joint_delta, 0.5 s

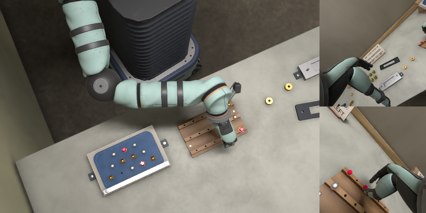R joints 71 35 -59 83 64 -94 98, 623 -100 46, 0 0 -100, 99 -16 0, 10, tips 13 23 104, 13 55 106, 6 37 62. L joints 77 82 -37 118 112 -107 88, 494 266 295, 0 0 -100, -100 0 0, 81, tips 13 10 103, 18 -89 104, 3 -90 105. Torso joints 219. Base. Camera 702 -375 1265, -21 13 -97, 54 84 0

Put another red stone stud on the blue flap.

R489494494491481517497499t500500500i500498500m500500500 B500500500
